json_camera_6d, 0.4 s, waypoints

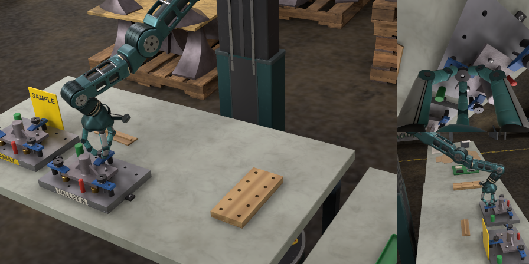R -304 61 1858, 4 86 50, -57 43 -70, 25, tips 0 -21 152, 18 10 152, -18 11 152. Base. Camera 1080, -8 -85 -52
{"arm": {"position": [-0.304, 0.061, 1.858], "rotation": [0.818, 0.256, -0.515, -0.573, 0.433, -0.696], "gripper": 0.025, "thumb": [0.000, -0.021, 0.152], "index": [0.018, 0.010, 0.152], "middle": [-0.018, 0.011, 0.152]}, "base": [0.000, 0.000, 0.000]}

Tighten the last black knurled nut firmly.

{"arm": {"position": [-0.304, 0.060, 1.858], "rotation": [0.036, 0.508, -0.861, -0.998, 0.066, -0.002], "gripper": 0.010, "thumb": [0.000, -0.002, 0.143], "index": [-0.005, -0.003, 0.138], "middle": [0.006, -0.003, 0.138]}, "base": [0.000, 0.000, 0.000]}
